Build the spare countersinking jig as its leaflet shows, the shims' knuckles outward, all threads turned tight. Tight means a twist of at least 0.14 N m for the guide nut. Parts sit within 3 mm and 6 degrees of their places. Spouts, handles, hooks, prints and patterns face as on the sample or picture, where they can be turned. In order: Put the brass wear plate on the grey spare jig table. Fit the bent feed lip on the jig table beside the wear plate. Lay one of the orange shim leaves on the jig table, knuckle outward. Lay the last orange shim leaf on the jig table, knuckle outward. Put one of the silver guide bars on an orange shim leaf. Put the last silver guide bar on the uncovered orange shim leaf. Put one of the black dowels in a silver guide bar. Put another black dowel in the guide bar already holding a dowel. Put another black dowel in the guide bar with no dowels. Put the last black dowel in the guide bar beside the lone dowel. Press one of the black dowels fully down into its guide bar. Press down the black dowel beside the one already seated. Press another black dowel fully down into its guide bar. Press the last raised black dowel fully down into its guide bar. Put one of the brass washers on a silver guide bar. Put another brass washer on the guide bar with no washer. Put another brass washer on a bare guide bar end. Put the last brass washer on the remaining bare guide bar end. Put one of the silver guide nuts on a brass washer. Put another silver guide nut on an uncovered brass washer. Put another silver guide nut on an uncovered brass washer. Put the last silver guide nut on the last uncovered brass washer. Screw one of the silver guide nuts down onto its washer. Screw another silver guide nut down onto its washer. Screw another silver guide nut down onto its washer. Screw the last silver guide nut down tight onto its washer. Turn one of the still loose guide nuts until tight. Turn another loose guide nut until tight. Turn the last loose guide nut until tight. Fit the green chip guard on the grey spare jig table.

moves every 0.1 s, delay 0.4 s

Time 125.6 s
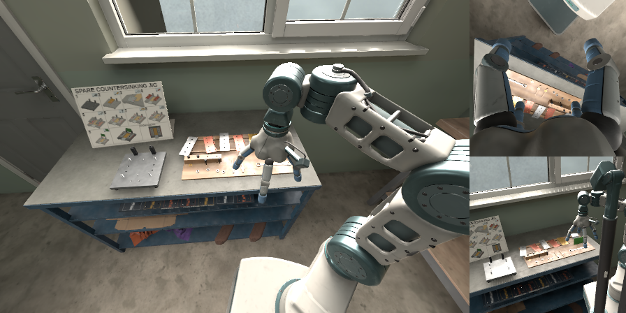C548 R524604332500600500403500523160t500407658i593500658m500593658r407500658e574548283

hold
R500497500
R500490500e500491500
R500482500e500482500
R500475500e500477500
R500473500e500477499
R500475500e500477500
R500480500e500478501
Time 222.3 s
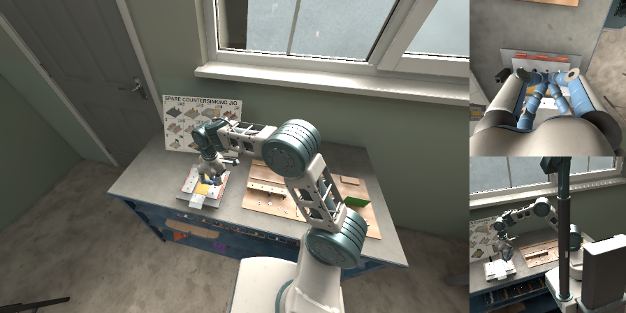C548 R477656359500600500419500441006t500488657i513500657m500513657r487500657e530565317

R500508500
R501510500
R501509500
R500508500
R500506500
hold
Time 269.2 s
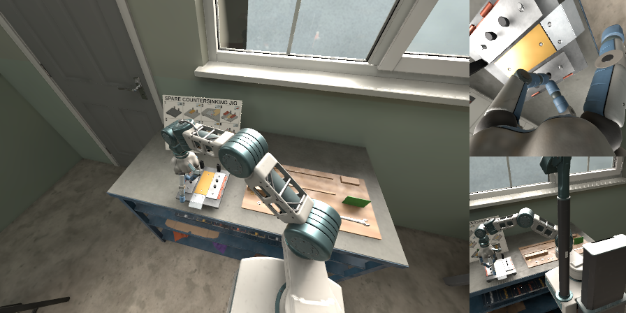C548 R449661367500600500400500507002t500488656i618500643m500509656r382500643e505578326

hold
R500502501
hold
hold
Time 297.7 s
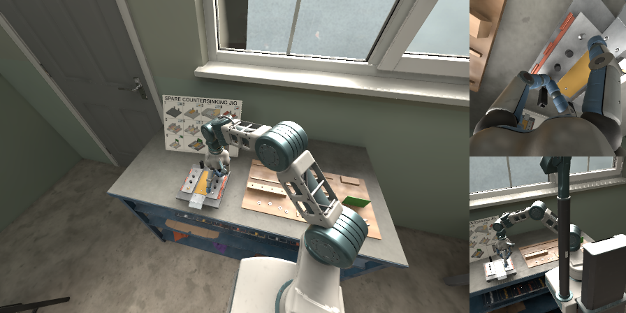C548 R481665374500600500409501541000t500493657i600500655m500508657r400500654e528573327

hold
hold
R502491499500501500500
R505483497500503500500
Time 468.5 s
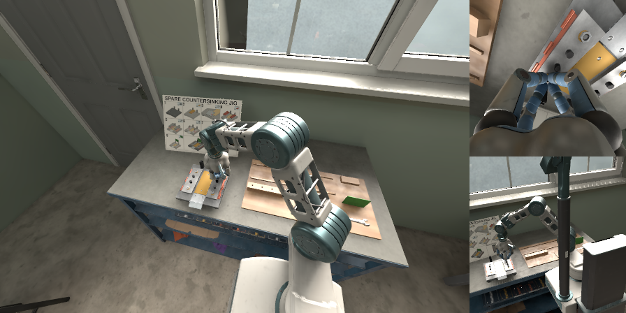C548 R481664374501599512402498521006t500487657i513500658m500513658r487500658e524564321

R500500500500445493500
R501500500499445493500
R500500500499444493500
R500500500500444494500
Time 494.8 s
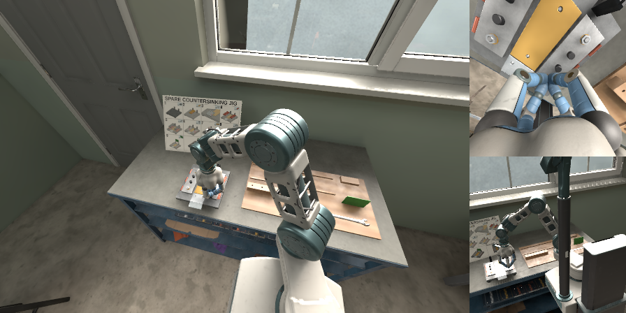C547 R475666351500600500594500467003t500489656i511500656m500511656r489500657e520557315

R500498500500456500500i493500497m500493497r507500497
R500500500500446500500t500499500i499500499m500499499r502500499
R500500500500455500500t500503498i494500497m500494497r507500496
R500500500500476500500t500507497i489500494m500489494r512500494
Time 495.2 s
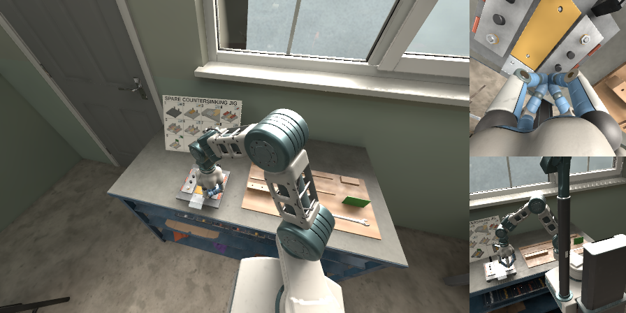C548 R475665351500600500595500468003t500489656i511500656m500511656r489500657e520557314

Rt500508496i486500493m500487493r514500492
Rt500509495i485500491m500485491r515500491
R500500500500500500500t500505497i491500495m500491495r510500494
Rt500501500i498500499m500498499r503500499
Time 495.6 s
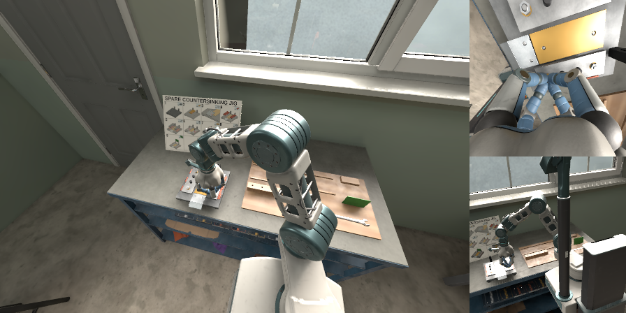C548 R475664351501600500594499533004t500488656i511500657m500512656r489500657e521557314

Rt500499500i499500499m500499499r502500499
hold
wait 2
R500500500499479501500t500502500
R500500500499457501500i497500499
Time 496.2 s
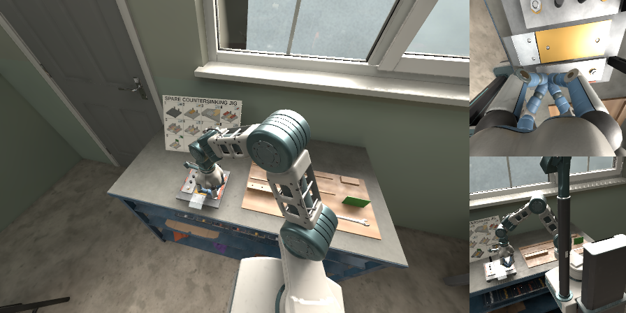C548 R475664351501600500592499539005t500488657i511500657m500512656r489500657e521557314

R501500500500448500500
R501500500500448500500m500497499
R500500500500448500500
R500500500500447500500
R500500500500447500500
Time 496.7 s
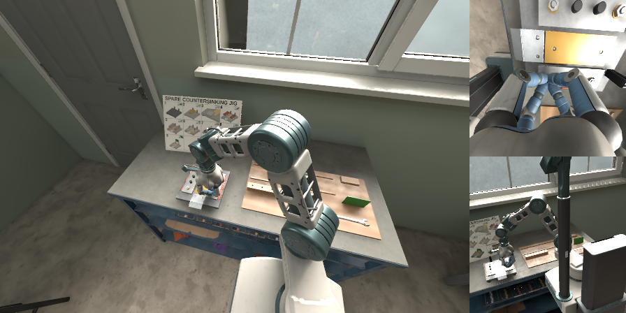C548 R475664351500600500576500565005t500488657i512500656m500512656r489500657e522558314

R500500500500447500500t500502499r504500498
R501500500500448500500
R501500500500448500500
R500500500500447500500
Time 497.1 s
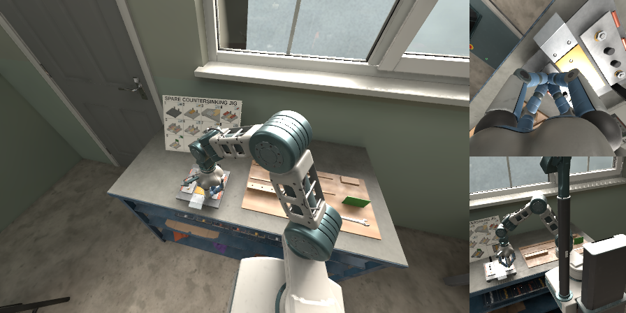C548 R475664351500600500510500600005t500488657i512500657m500512657r489500657e522558315

R500500500500447500500
R500500500500448500500
R500499500500448500500
R500499500500447500500
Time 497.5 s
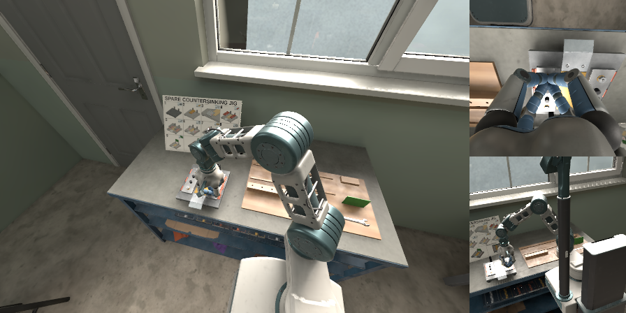C548 R475664351500600500438500578005t500488657i512500657m500512657r489500657e523559315

R500500500500447500500
R500500500500448500500
R500500500500448500500
R500500500500447500500
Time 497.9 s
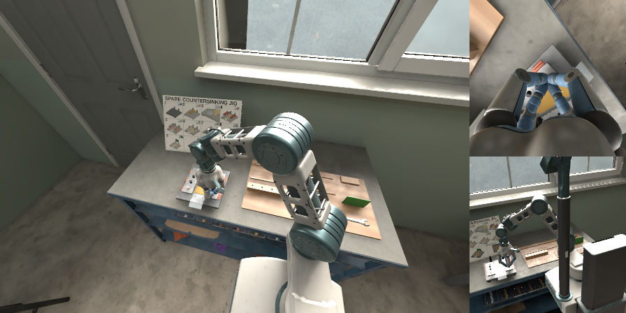C548 R475664351500600500400500503005t500488657i512500657m500512657r489500657e524560315

R500500500500447500500
R500500500500448500500
R500500500500448500500e504503499
R500500500500447500500
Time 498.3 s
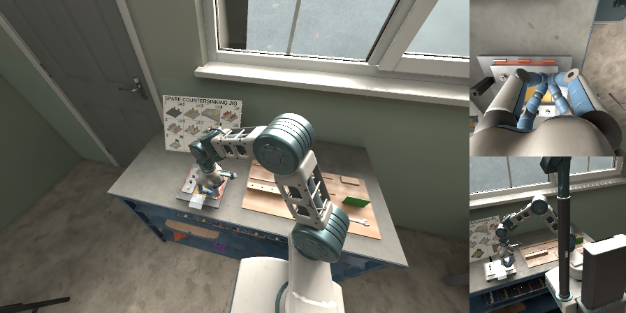C548 R475664351500600500420500440005t500488657i512500657m500512657r489500657e524560315

R501500500500451500500
R500504500500469500500
R500507500501492501500
R500505500501521501500
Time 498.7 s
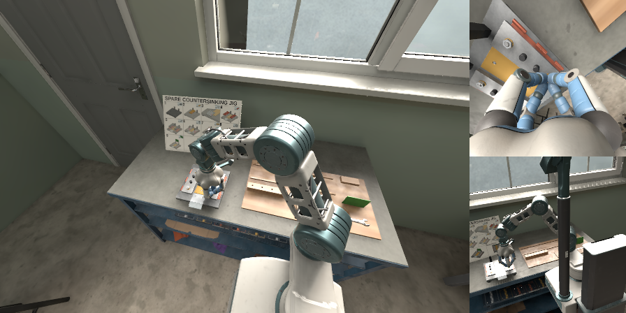C548 R475664351500600500485500401005t500488657i512500657m500512657r489500657e525561315

R500504500500544500500t500504498i494500497m500494497r507500497
R500504500499555500500
R500503500500558500500
R501503500500558500500
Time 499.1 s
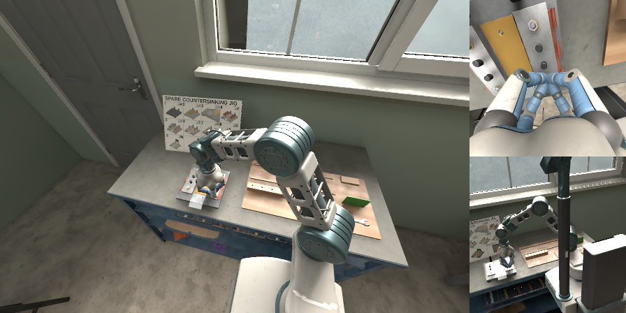C548 R475665351500600500530500405004t500488657i511500657m500512656r489500657e525562315

R500504500499558500500
R500504500499558500500
R500503500500557499500
R500504500500557499500e499501500
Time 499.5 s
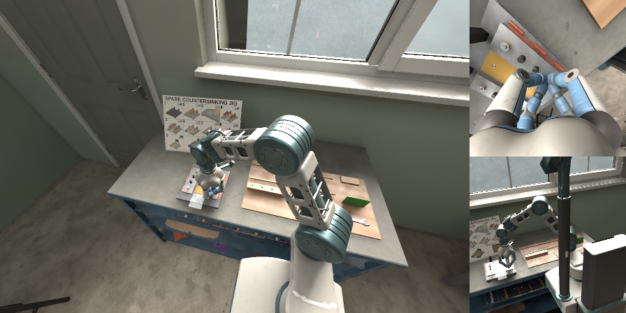C548 R475665351500600500461500408004t500489656i511500656m500511656r490500657e524561315

R500504500500558500500
R501503500500558500500
R500504500500558500500
R500504500500558500500
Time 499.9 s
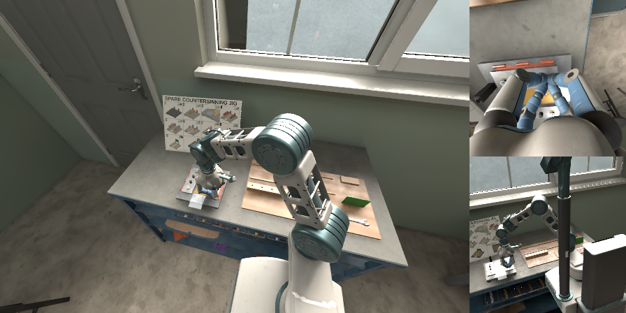C548 R475665351500600500406500467004t500489656i510500656m500511656r490500657e523560315

R500503500500557501500
R500504500500557500500
R500504500499558500500
R500504500500558500500
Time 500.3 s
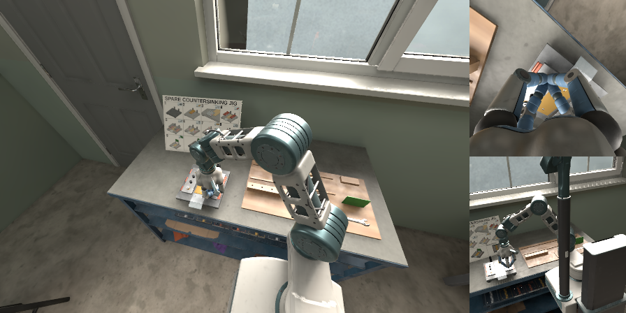C547 R475666351500600501417500556004t500488656i510500656m500511656r490500657e523560315

R500504500500558500500
R500504500500558500500
R500504500500557500500
R500503500500557500500e499501501
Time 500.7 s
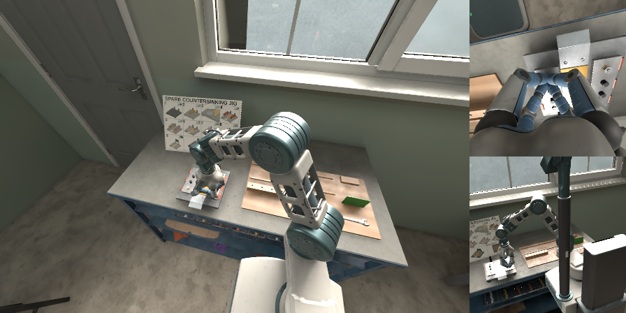C547 R475666351500600500485500599003t500489656i510500656m500511656r490500657e522559315

R500504500500558500500
R500504500500558500500
R500504500500558500500
R500504500500558500500
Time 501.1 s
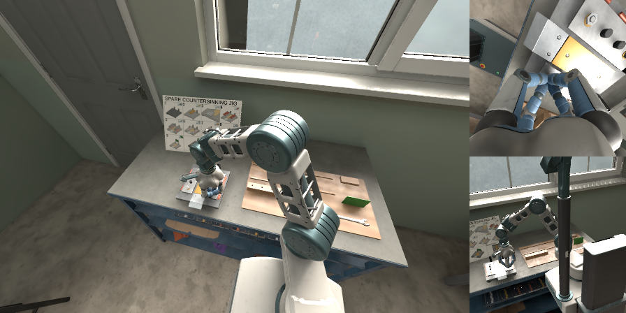C547 R475666351500600500562500578003t500489656i510500656m500511656r490500657e521558315

R500504500500554500500
R500504500500534500500
R500504500500514500500
hold
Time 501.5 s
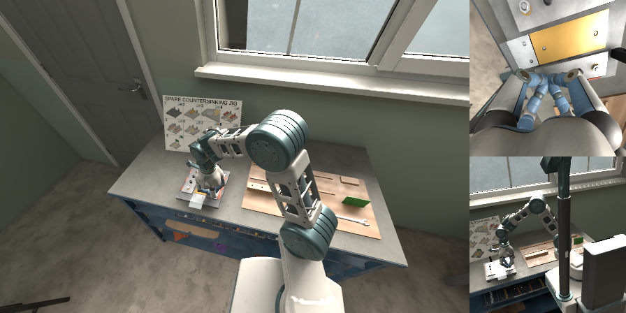C547 R475666351500600500599500517003t500489656i510500656m500511656r490500657e520558315

hold
R500500500
R500496500500497499500
R500497500500477500500i494500497m500494497
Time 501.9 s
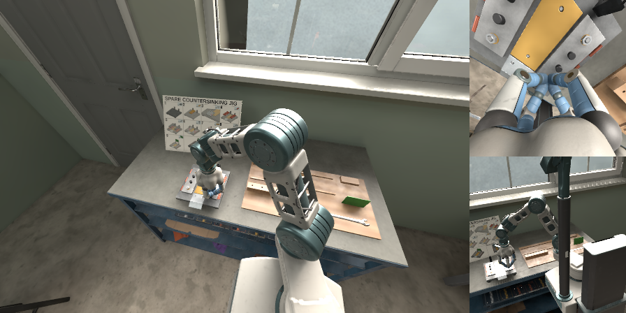C547 R475666351499600500594500467003t500489656i510500656m500511656r490500657e519557315

R500498500500456500500t500504498i493500497m500492497r508500496
R501500500500446500500t500505498i492500496m500491496r509500495
R501500500500455500500t500506497i490500495m500490495r510500494
R500500500500477500500t500499501i502500501m500501501r498500501
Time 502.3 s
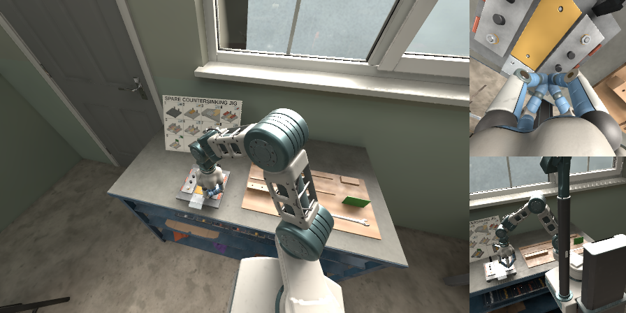C548 R475665351500600500595500468003t500489656i511500656m500511656r490500657e520557314

R500500501500494500500
R500500500
R500500500500500500500
hold
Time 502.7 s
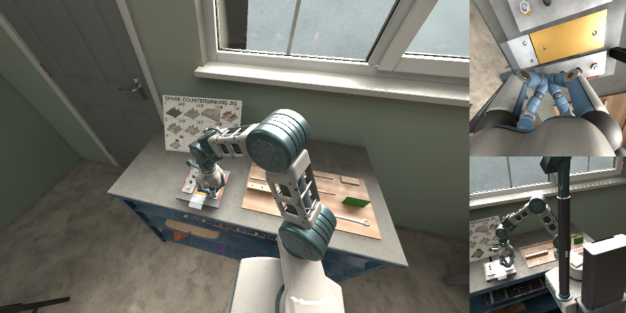C548 R475665351500600500594500533003t500489656i510500656m500511657r490500657e521557314

hold
hold
R500499500500479500500
R500500500500457500500
R501500500500448500500
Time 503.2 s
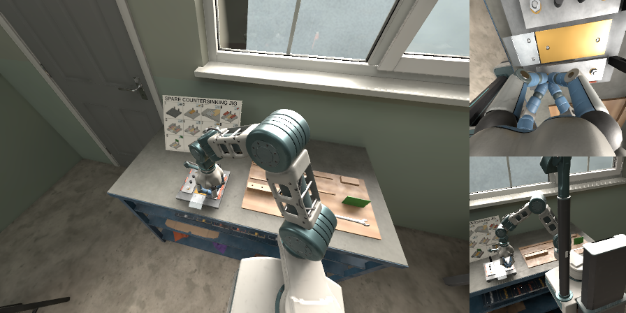C548 R475665351500600500592500539007t500487658i513500657m500513658r488500658e521557314

R500500500500448500500
R500500500500447500500
R500500500499447500500
R500500500499447500500
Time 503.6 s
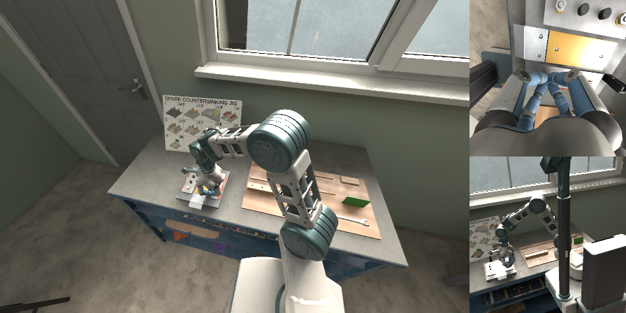C548 R475665351500600500563500578007t500487658i513500657m500513658r488500658e521558314

R500500500500448500500
R500500499500448500500
R500500499500447500500
R501500500500447500500
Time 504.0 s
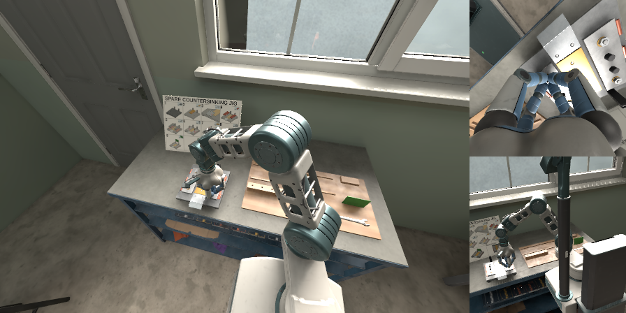C548 R475665351500600500491500600007t500487658i513500657m500513658r488500658e522558315

R500500500500447500500
R500500500500448500500
R500500500500448500500
R500500500500447500500
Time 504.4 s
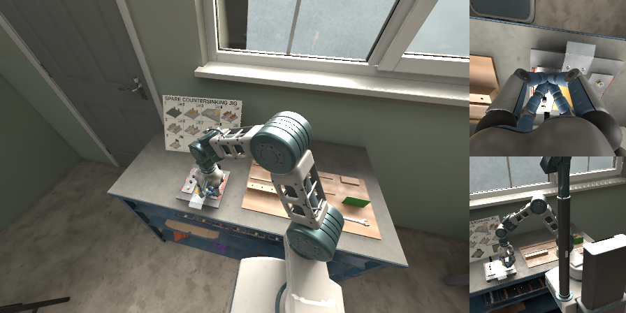C548 R475665351500600500431500572007t500487658i513500657m500513658r488500658e523559315

R500500500500447500500
R500500500500447500500
R500499500500448500500
R500500500500448500500
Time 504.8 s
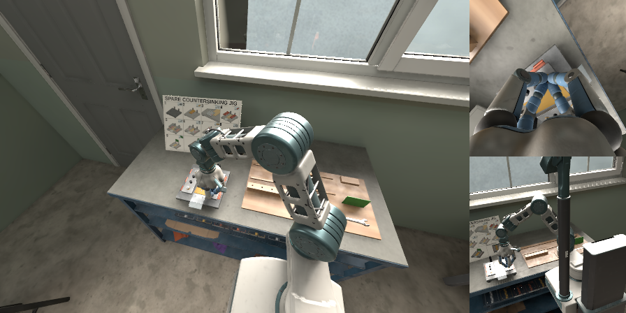C548 R475665351500600500400500503007t500487658i513500657m500513658r488500658e524559315

R501500500500447500500
R501500500500447500500
R500500500500448500500e503504500
R500500500500448500500
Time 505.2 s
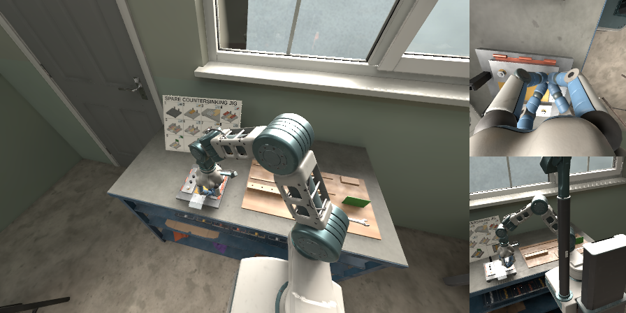C548 R475664351500600500426500433007t500487658i513500657m500513658r488500658e524560315

R500500500500451500500
R500504500500468500500
R500507500500492500500
R500505500501521500500
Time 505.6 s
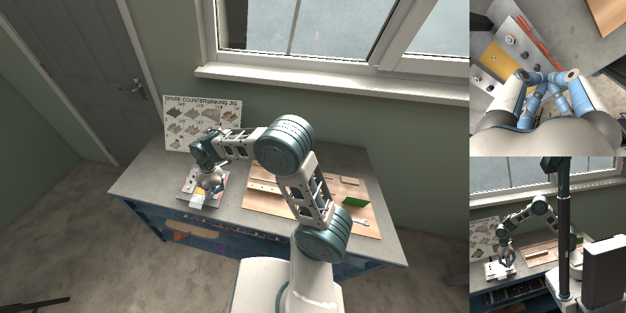C548 R475665351500600500494500400007t500487658i513500657m500513658r488500658e525561315

R500503500501544500500t500501500i499500500
R500503500500555500500m500498499r501500499
R501503500500558500500
R501503500500558500500
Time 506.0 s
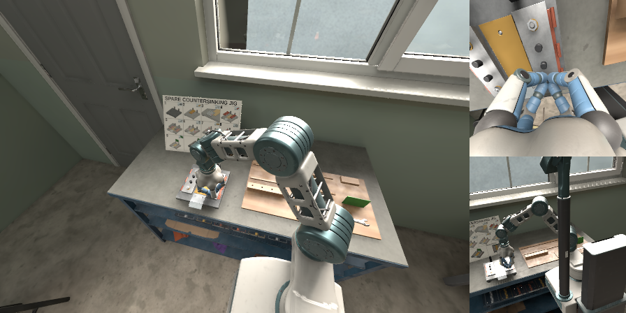C548 R475666351500600500526500403007t500487658i513500657m500513658r487500658e525562316

R500503500500558500500t500502499
R500503500500558500500m500497499
R500503500500557500500i498500500r502500499
R500503500500557500500t500502499
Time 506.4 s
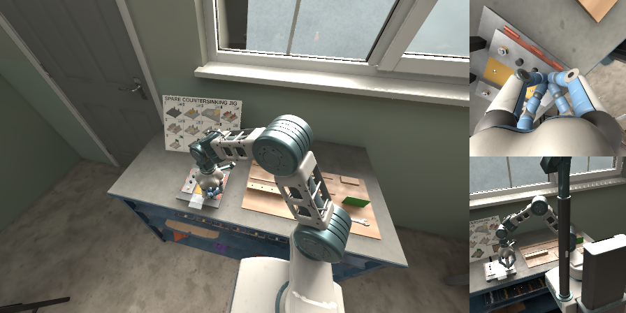C547 R475666351500600501443501418007t500487658i513500658m500513658r487500658e524561315

R500503500500558500500e500502501
R500503500500558500500m500496498
R500503500500558501500t500503499
R500503500500558501500i498500499r503500499
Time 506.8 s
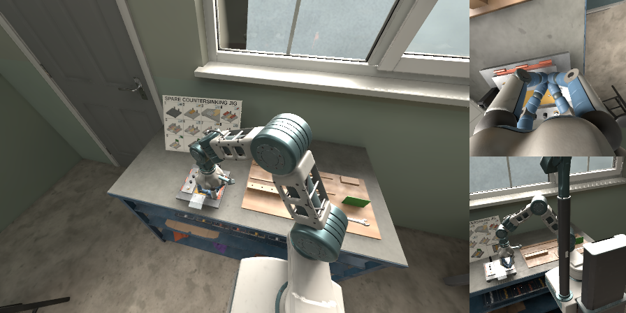C547 R475666351500600501403500476007t500487658i513500658m500513658r487500658e523560315

R500503500500557500500
R500503500500557500500
R500503500500558500500
R500503500500558500500m500496499
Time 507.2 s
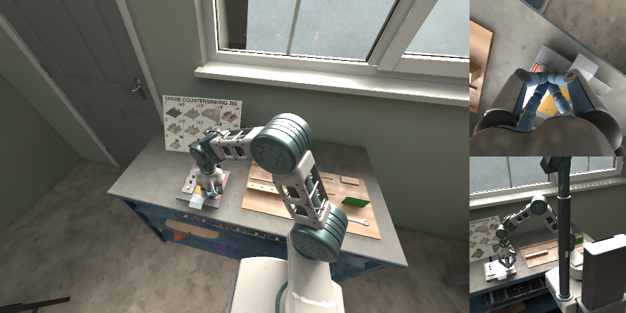C547 R475666351500600501417500556006t500487658i512500658m500513658r487500657e523560315

R500503500500558500500
R500503500500558500500
R500503500500557501500r503500499
R500504500500557501500i497500499m500495498
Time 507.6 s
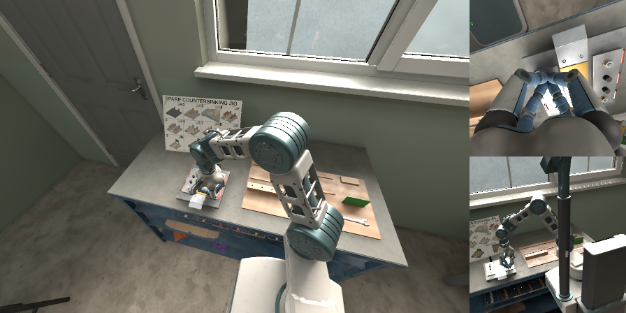C547 R475666351500600501485500599006t500488658i512500658m500513658r487500658e522559315

R500503500500558500500r504500499
R500503500500558500500t500503499
R500504500500558500500t500503498i497500498
R500504500500558500500m500495497
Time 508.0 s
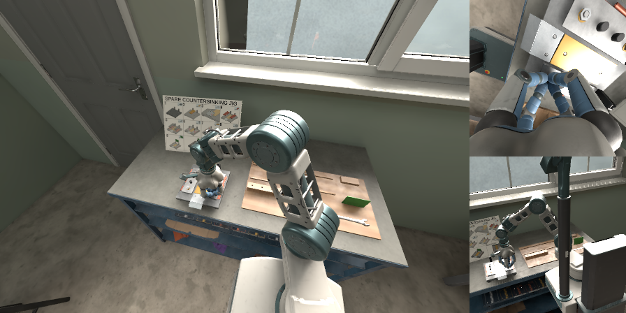C547 R475666351500600500562500578006t500488658i512500658m500513658r487500658e521558315

R500504500500554500500t500503498r504500498
R500503500500534500500e499502501
R500503500500514500500t500503499
hold
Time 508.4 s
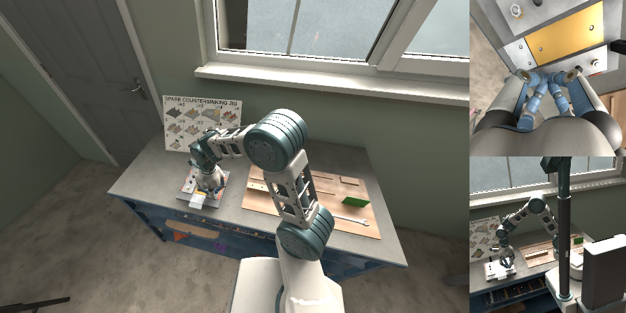C547 R475666351500600500600500496005t500488657i512500658m500513658r488500658e519557315

Rm500495498
hold
Rt500503499
R500500500
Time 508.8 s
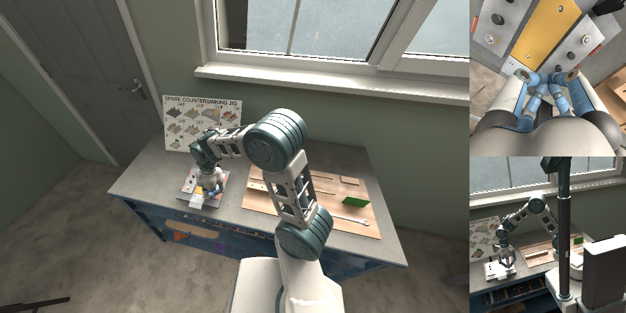C547 R475666351500600500594500466005t500488657i512500657m500512657r488500658e519557314

R500496500500497500500i497500499r504500498
R500496500500478500500r503500498
R500498500500457500500t500501500i499500500m500499500r501500500
R500500500500446500500t500499500i499500500m500501500r500500499
R500500500500443500500i499500500r500500499
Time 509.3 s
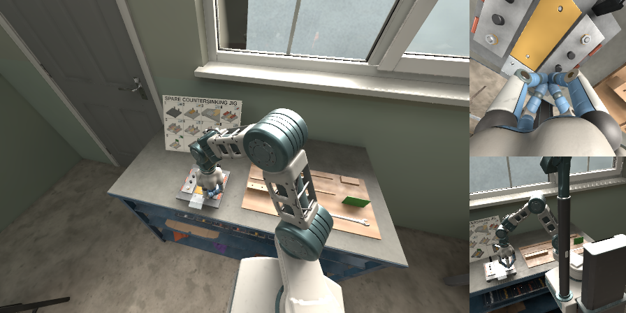C548 R475665351500600500595500468003t500489657i512500657m500511657r488500658e520556314

R501500500500443500500i499500500r500500499
R501500500500444499500r501500500
R500500500500444499500
R499500500499444500500m500499500r501500500
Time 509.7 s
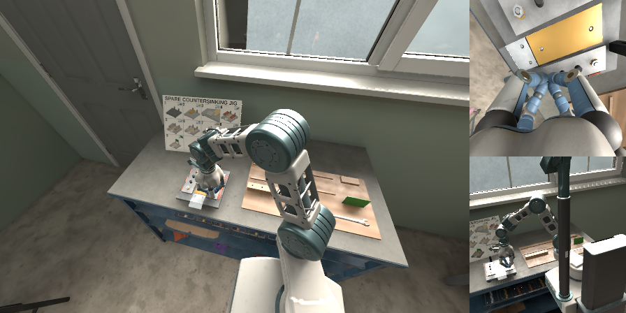C548 R475665351500600500596500528005t500488658i512500658m500512658r487500658e521557314

R500500500499443500500i500500499
R501500500500443500500
R500500500500444500500
R500500500500444500500i499500500
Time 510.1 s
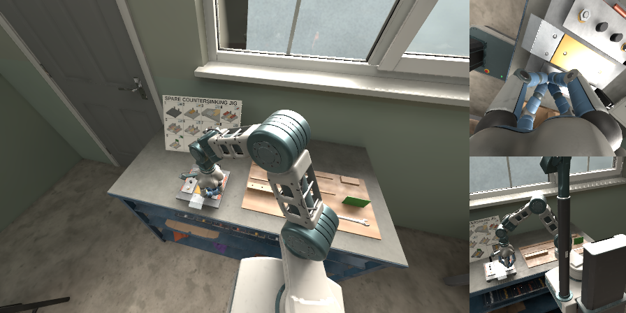C548 R475665351500600500544499590006t500487658i512500658m500513657r487500658e521558314

R500500500500444500500
R500500500500444500500
R500500500500443500500
R500500500500443500500
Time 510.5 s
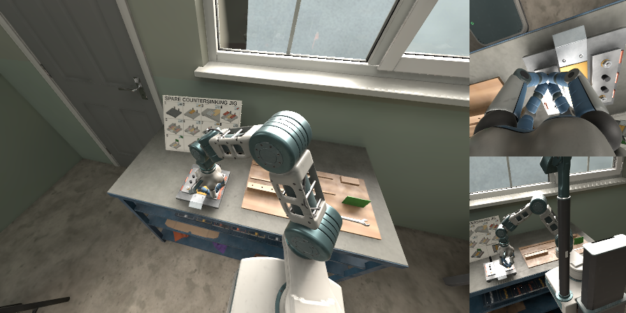C548 R475665351500600500454500589006t500487657i513500657m500513658r487500658e522559315

R501500500500444500500
R500500500500444500500
R500500500500444499500e504505500
R500500500500444500500
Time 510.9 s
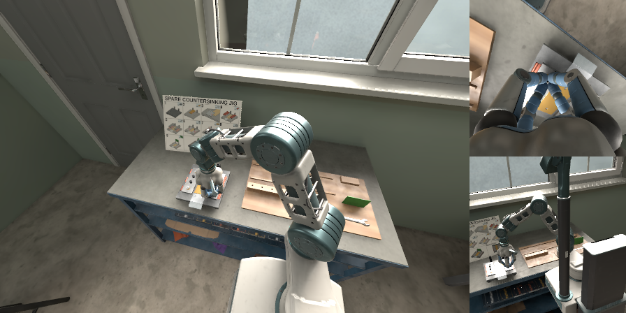C548 R475665351500600500407500536006t500487657i513500658m500513658r487500658e523559315

R501500500500444500500
R500500500500444500500
R499500500500443500500
R500500500500443500500
